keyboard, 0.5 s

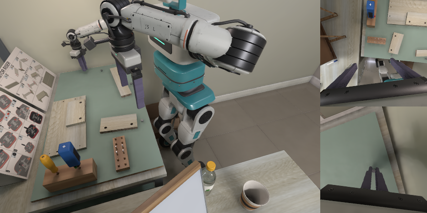R -597 717 1187, -1 100 1, 21 0 98, 13. L -111 392 482, 0 100 0, -50 0 87, 128. Base. Camera 1534, -3 69 72, 100 4 0

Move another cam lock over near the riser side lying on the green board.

R> d91 r5 s83 q35 x13
